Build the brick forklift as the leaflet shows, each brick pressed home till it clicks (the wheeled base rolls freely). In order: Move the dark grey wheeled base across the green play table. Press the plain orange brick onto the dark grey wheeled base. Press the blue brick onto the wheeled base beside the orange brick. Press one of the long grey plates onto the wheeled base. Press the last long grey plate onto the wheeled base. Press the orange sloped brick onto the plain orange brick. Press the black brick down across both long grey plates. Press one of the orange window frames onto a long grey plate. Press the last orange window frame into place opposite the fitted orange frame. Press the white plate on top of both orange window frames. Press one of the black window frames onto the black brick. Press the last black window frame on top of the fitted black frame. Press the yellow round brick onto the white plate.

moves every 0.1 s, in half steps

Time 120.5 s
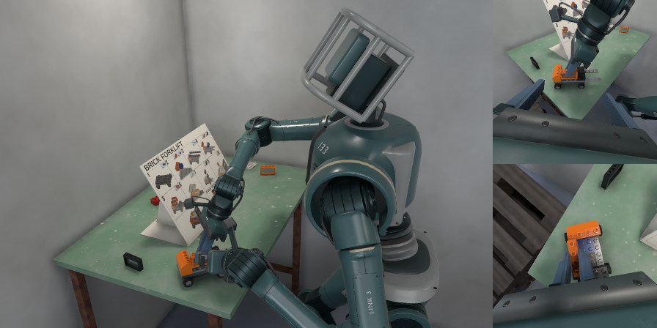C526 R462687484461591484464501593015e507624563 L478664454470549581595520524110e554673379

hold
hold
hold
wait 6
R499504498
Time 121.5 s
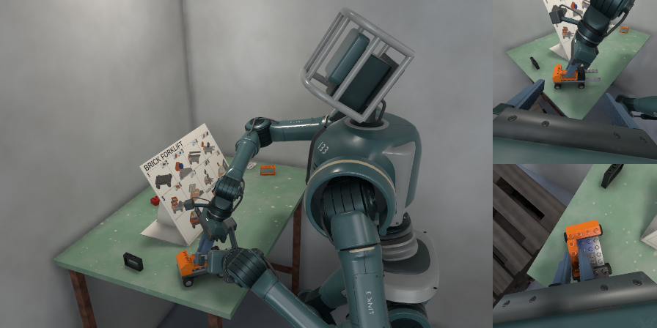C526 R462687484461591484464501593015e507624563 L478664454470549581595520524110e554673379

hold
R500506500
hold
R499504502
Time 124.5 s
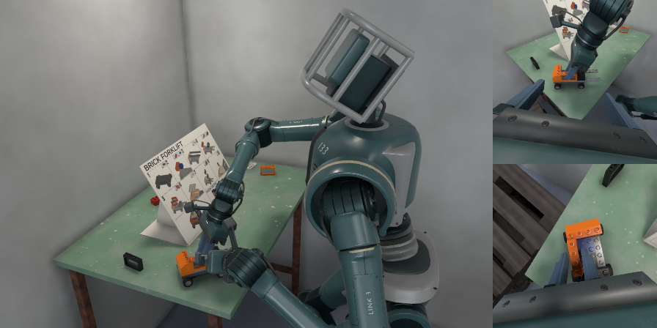C526 R462689484461591484464501593025e506624562 L478664454470549581595520524110e554673379

R500450506
R497434534499498502500
R496434566499498504500
R494450593498496507500
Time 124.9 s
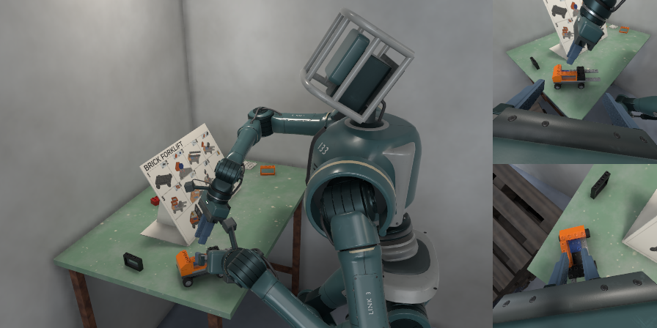C526 R461676493459590483463501593025e509617570 L478664454470549582595520524110e554673379

R495470606498496507509
R493488612498496507500
R493496614498496507500e566492585
R498502615497496505500
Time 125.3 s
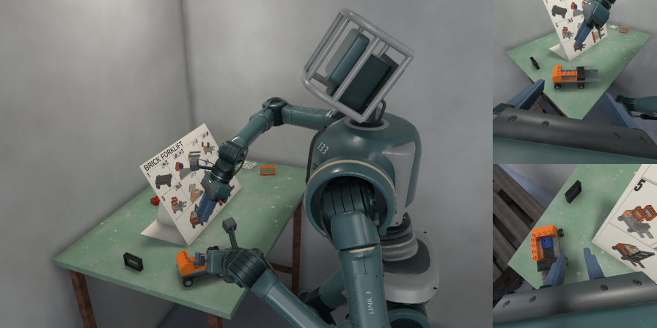C526 R460673517455587480460501592034e521615589 L478663454470549582595520524110e554673379

R504502613499496504500
R514506613
R522504612502498499500
R534504611501498498500
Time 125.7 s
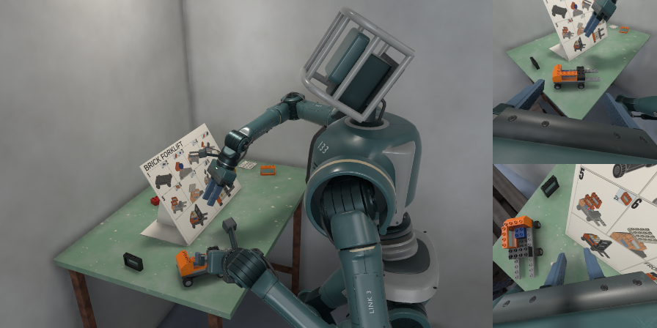C526 R464674540455587479458500591034e538615603 L478664454470549582595520524110e554672379

R542504609503500495500e586486546
R549504605504500493500
R553504603504500491500
R560506601505500490500
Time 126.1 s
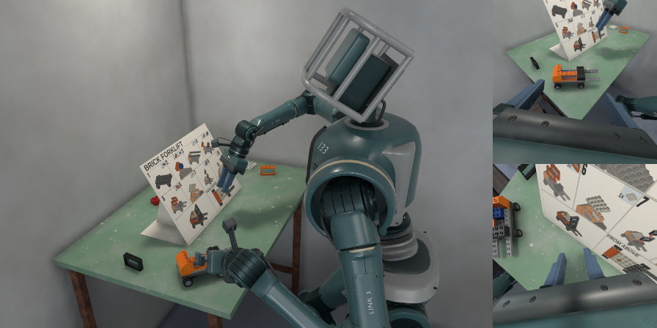C526 R475675562459589480458501591034e557613612 L478664454470549582595520524110e554673379

R564504598507500490500
R567504595507502488500
R568504597505502488500
R566506600505504488500
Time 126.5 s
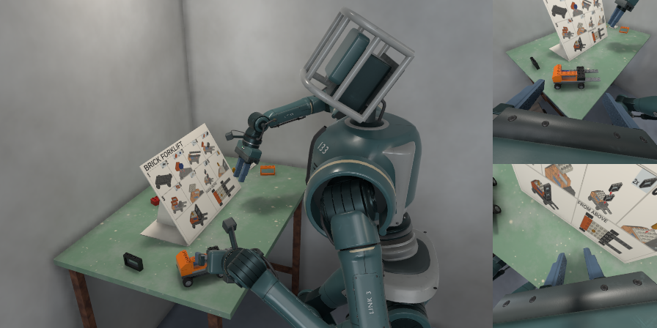C526 R490676582466593484459501591034e576613615 L478664454470549582595520524110e554673379

R560504601505508490500
R557504602504512493500
R553504605503514495500
R549504606503518495500
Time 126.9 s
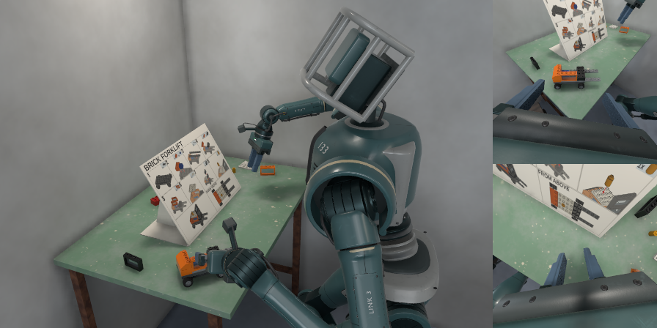C526 R502676603470595489467500594034e591613614 L478664454470549582595520524110e554673379

R546502608501520498500
R542502609500524500500
R538504610501528502500
R534510609501528502500
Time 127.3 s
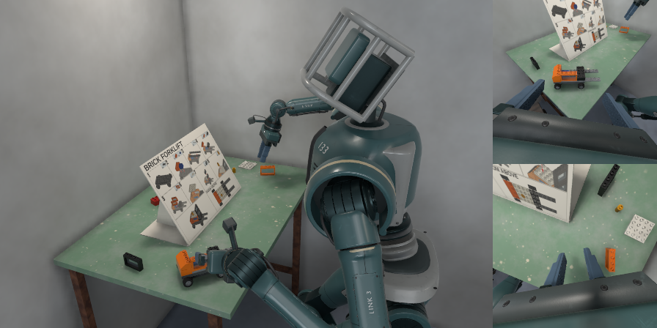C526 R510677626468595495485500599034e599613612 L479664454470549582595520524110e554673379

R533518607501528504500
R530530596501526504500
R525542578501520502500
R515548552501512502500
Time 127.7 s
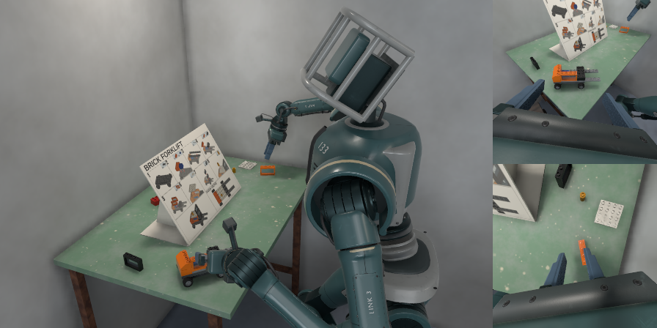C526 R516684644466594500501500600034e600613612 L478664454470549582595520524110e554673379

R508548529501508502500
R503538512
R501526502
R498512501
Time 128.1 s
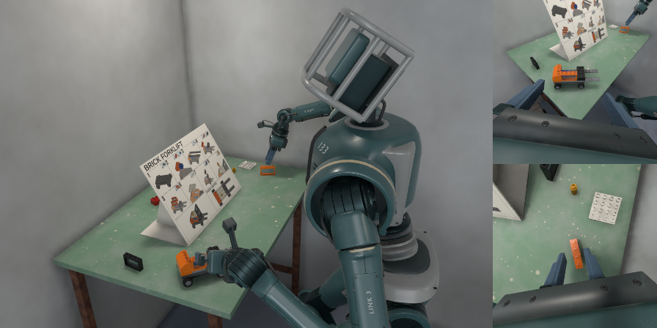C526 R517691647465594501503500600034e598613612 L478664454470549581595520524110e554673379

hold
R500500500
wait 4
R498514501
R496528501499498498500
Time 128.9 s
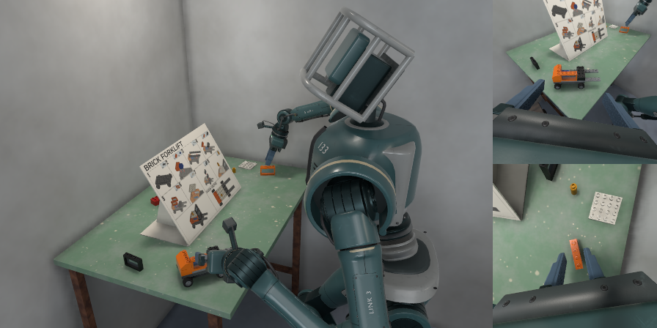C526 R517692647465594501503500600034e597614613 L478664454470549582595520524110e554673379

R496534501
R498530501501498498491
R500520500
R500514500500500500500
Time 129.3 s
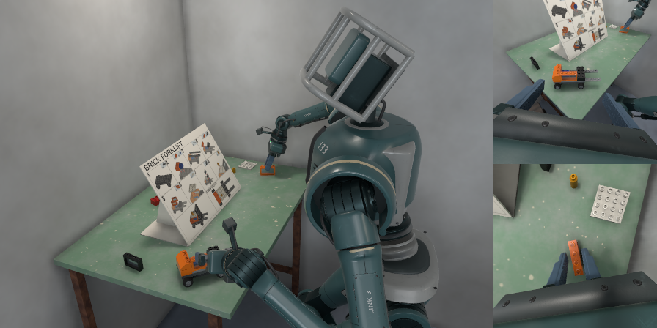C526 R517698647467594501502499600025e594615613 L478664454470549581595520524110e554673379

R500508500
hold
hold
R500500500500500500475
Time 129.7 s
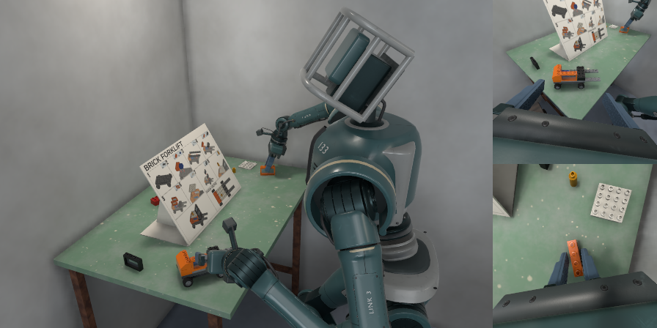C526 R517699647466594501502500600025e594615613 L478664454470549581595520524110e554673379

hold
hold
hold
hold
hold
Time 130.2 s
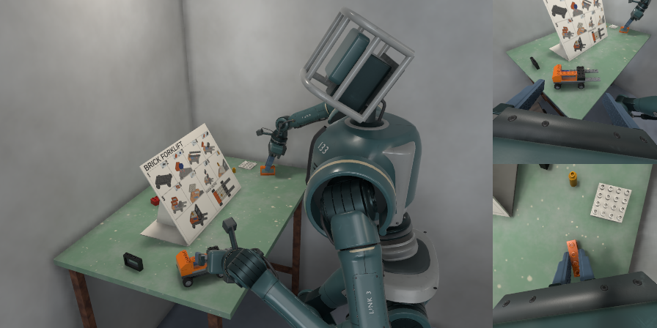C526 R517699647466594501502500600015e594615613 L478664454470549581595520524110e554673379

R499476496
R496454487
R487440462500498500500
R475444434500494500500
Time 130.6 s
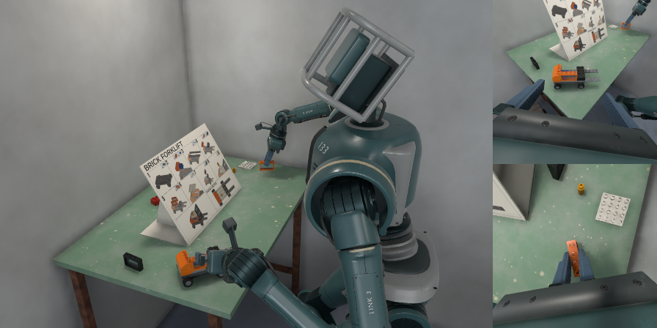C526 R515690642466594501501500600015e597614613 L479664454470549581595520524110e554673379

R466454412500494500500
R463470402500494500500
R462484397500492500500
R459492395498492501500
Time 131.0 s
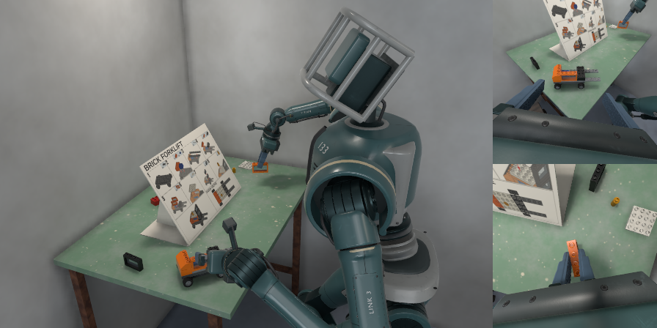C526 R507684621466594499496499600015e597613613 L478664454470549581595520524110e554673379

R459492395498492501500
R461492395498492501500
R461494395500492500500
R461494395500492500500
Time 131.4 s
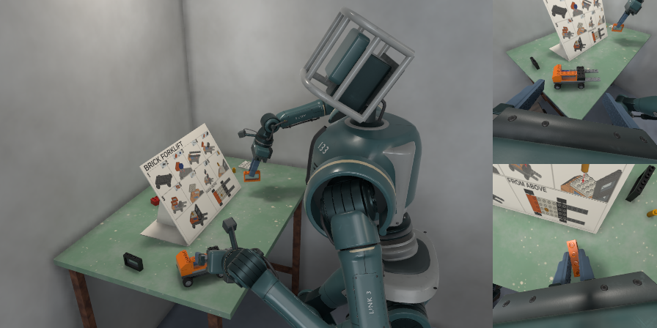C526 R498683600466594497490499600015e590615614 L478664454470549581595520524110e554673379

R459494395498492501500e435504506
R462492397498492501500
R460492397500492500500
R461494395500492500500
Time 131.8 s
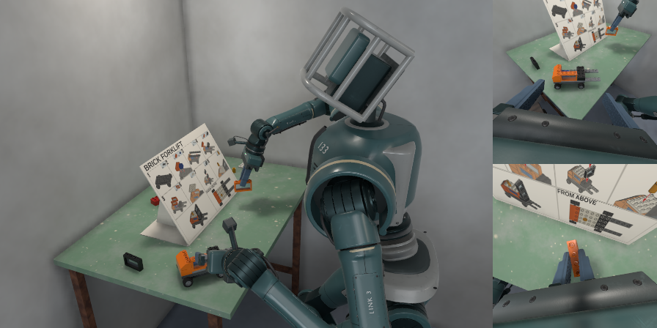C526 R490681578467594495485500599015e576616615 L478664454470549581595520524110e554673379

R461492395498492501500
R461492395498492501500
R461492395498492501500e405504475
R461494395500492500500e401504466
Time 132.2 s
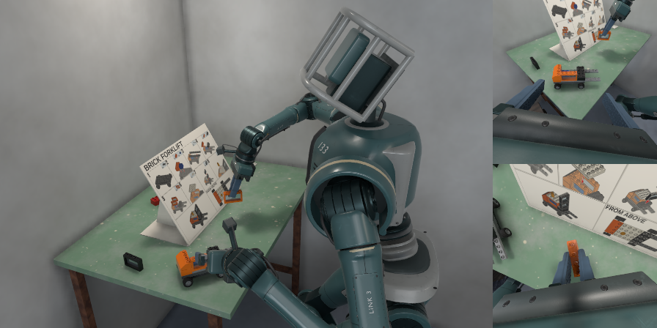C526 R481680556467594493479500598015e556618611 L478664454470549581595520524110e554673379

R462492397500492500500e403504459
R461494395498492501500e405508451
R461492395498492501500e409506445
R461492395500492500500e411504438
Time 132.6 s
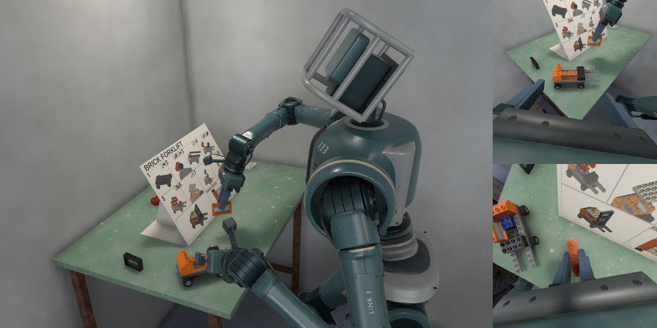C526 R473678534468594491474500596015e536619602 L478664454470549581595520524110e554673379

R461492395500492500500e415502431
R461492395498492501500e423500427
R462492397498492501500
R465492400500494500500
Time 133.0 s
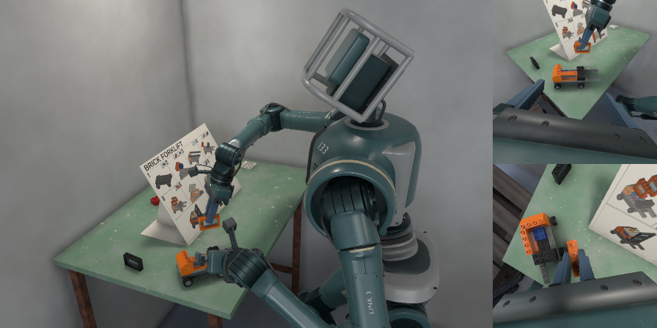C526 R464677513469594489468501595015e519619586 L478664454470549581595520524110e554673379

R468494409501494502500
R471496421499494502500
R478506440498496501500
R483514457500496500500
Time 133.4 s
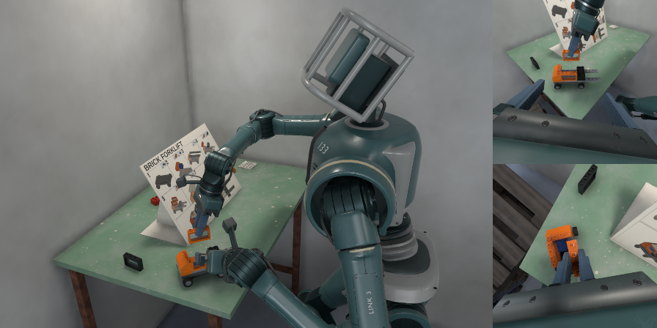C526 R459677497469594488465501594015e510620572 L478664454470549581595520524110e554673379

R491516477500498500500
R495514491
R499510498
hold
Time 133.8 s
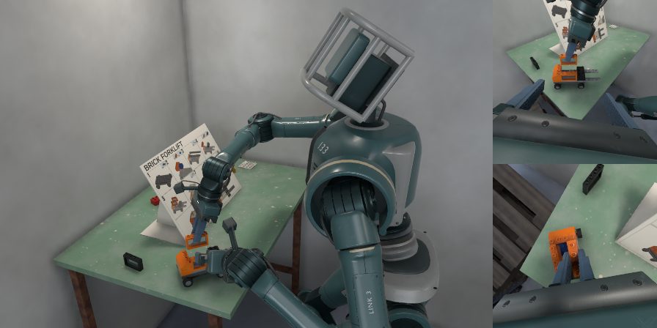C526 R458680495469594487464501593015e509622569 L478664454470549581595520524110e554673379

hold
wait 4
R500504500502500501500
R500510500
R499516498
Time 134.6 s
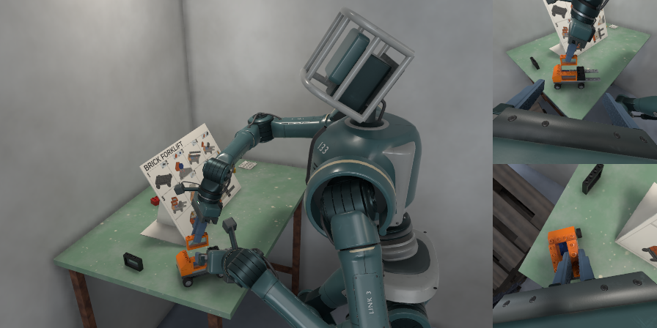C526 R458681495468594488464499593015e509622568 L478664454470549581595520524110e554673379

R498518501
R498516499
R498512499
R498510499
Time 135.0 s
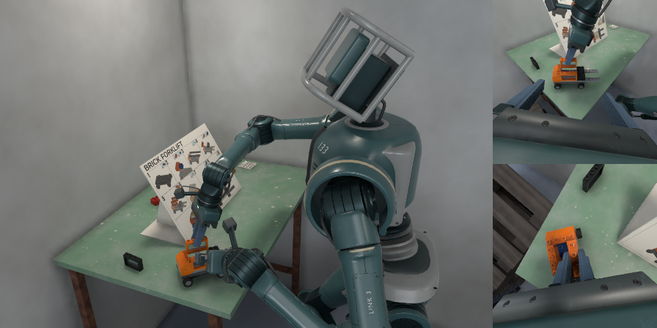C526 R457684495468594488464499593015e509624568 L478664454470549581595520524110e554673379

R498512501
R500514500
R500516500
R500514500
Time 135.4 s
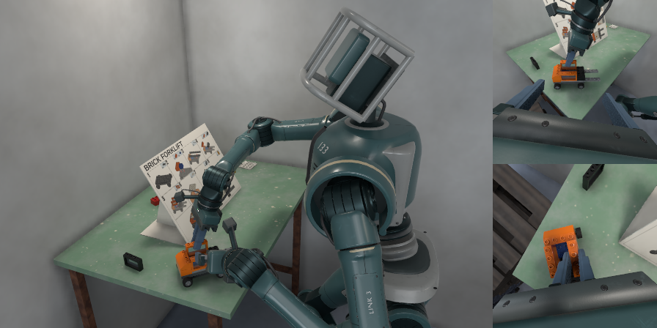C526 R457687495468594488464499593015e509626567 L478664454470549581595520524110e554673379

R500510500
hold
hold
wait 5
R499500498
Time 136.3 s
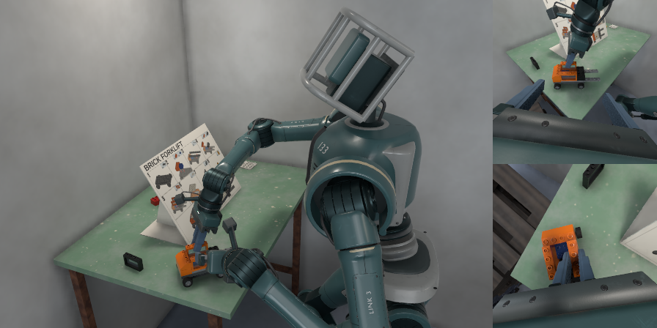C526 R457688495468594488464499593015e509626567 L478664454470549581595520524110e554673379

hold
R499502498
R500504500
R500506500
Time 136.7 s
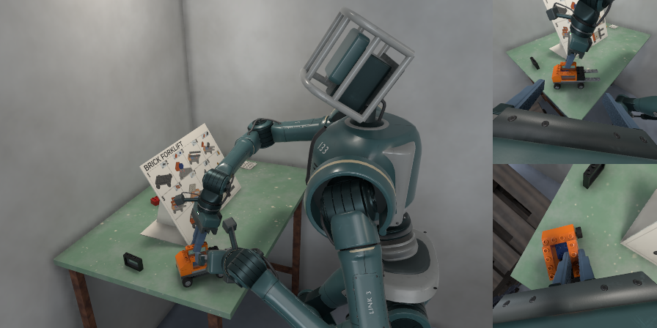C526 R457688495468594488464499593015e509626567 L478664454470549581595520524110e554673379

hold
R500504500
hold
hold
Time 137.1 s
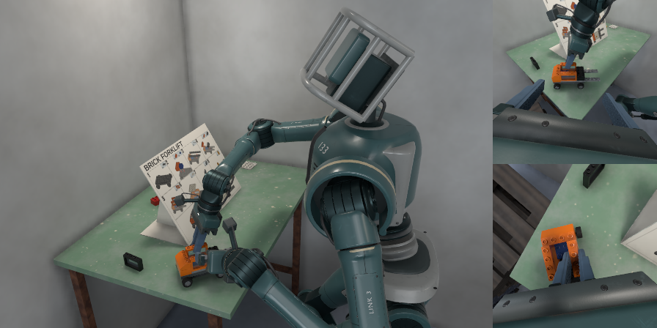C526 R457689495468594488464499593015e509627567 L478664454470549581595520524110e554673379

R502504499
hold
R500506500
R500510500
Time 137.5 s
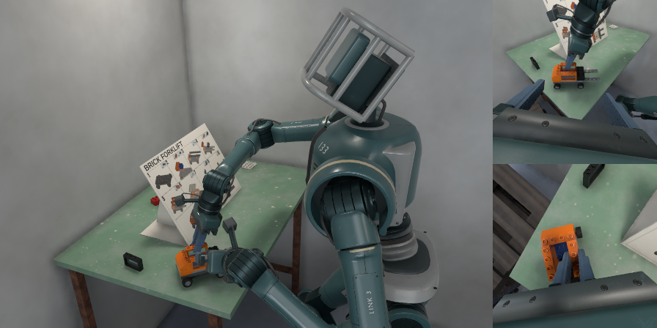C526 R457689495468594488464499593015e509627567 L479664454470549581595520524110e554673379

R502516499501500498500
R502524501
R502526501501500496500
R502526501
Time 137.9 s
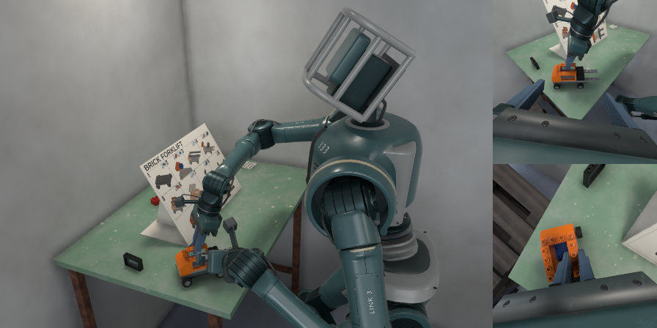C526 R457690495468594489464499593015e509627566 L479663454470549582595520524110e554673379

hold
hold
hold
hold
R502518501
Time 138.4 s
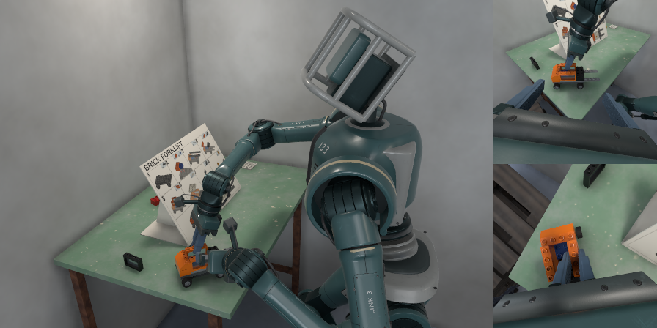C526 R457690495468594489464499593015e509627566 L479664454470549582595520524110e554673379

R502510501501500498500
R500506500
R500500500500500500500
hold
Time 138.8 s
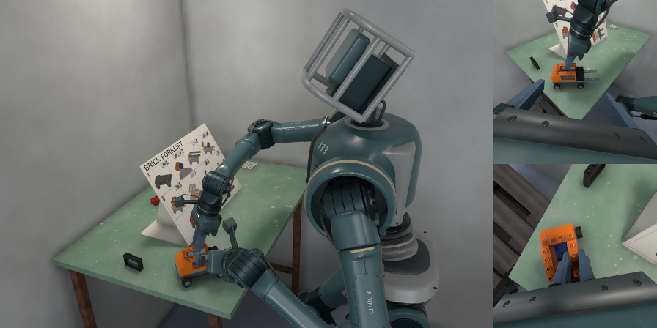C526 R457690495468594489464499593015e509627567 L479664454470549582595520524110e554673379

R499498498500500500510
hold
R498500501
hold
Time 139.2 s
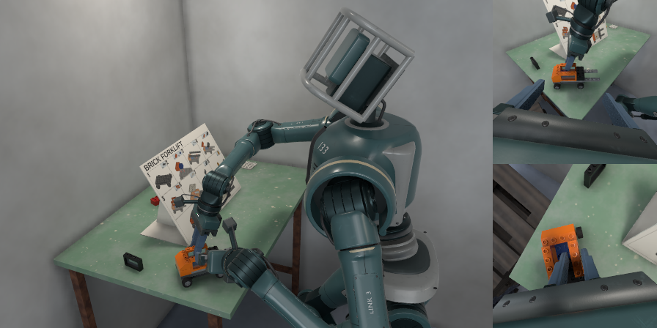C526 R457689495468594489464499593025e509627566 L478663454470549581595520524110e554673379

hold
R500500500
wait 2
R500482500
R500464500
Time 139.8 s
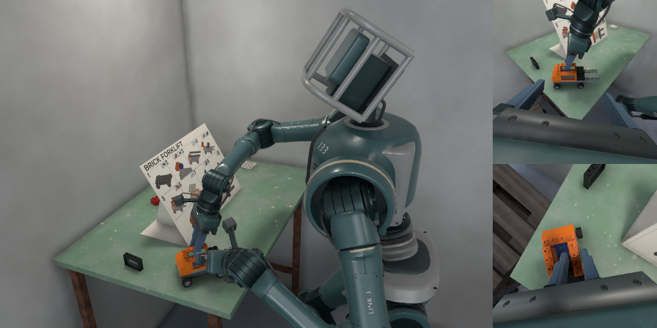C526 R457687495468594489464499593025e509627567 L478664454470549581595520524110e554673379

R500450500
R502450499
R500460500
R500472500
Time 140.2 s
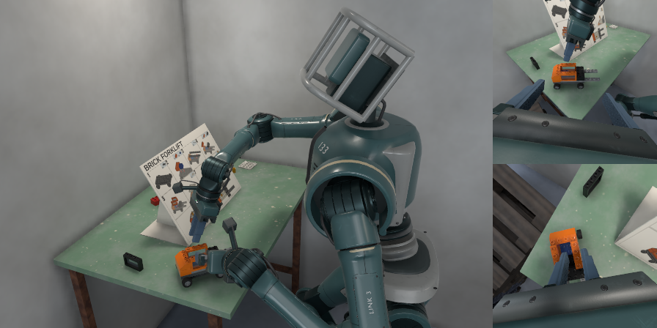C526 R457678495468594489464499593025e508622567 L478664454470549582595520524110e554673379

hold
R500496500
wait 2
B500499501
B503496511
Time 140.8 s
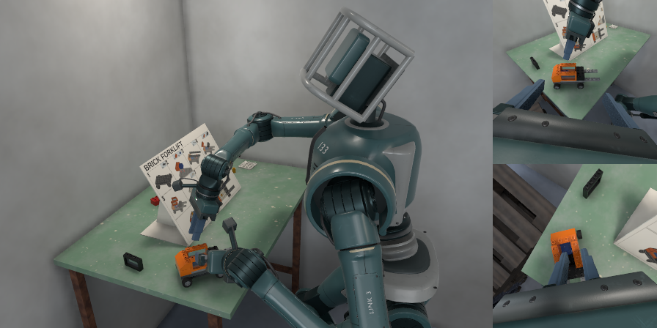C526 R457677495468594489464499593025e508621568 L479664454470549581595520524110e554673379

B509490528
B515483546
B519479557
B519478560
